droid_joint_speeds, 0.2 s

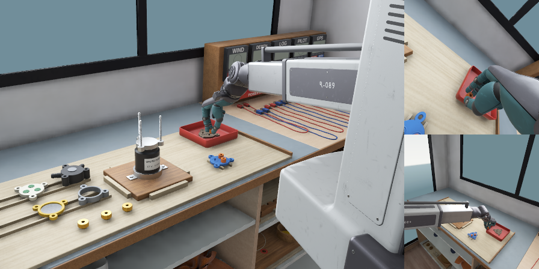R joints -3 78 159 15 -44 -26, 773 82 77, 0 -1 -100, 94 35 -1, 7, tips 16 37 121, 23 59 122, 6 60 123, -8 29 69, -16 30 59. Torso joints 710. Base. Camera -399 533 572, 87 -31 -38, -32 -95 3

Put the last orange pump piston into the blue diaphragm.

[-0.22, -0.10, -0.228, -0.60, 0.26, 1.03, 1.00, 0.000, 0.000, 0.000, 0.000, 0.000, 0.000, 0.000, 0.000, 0.000, 0.000, -0.002, -0.005, -0.002, -0.001, -0.008, 0.000, 0.000, 0.000, 0.00]
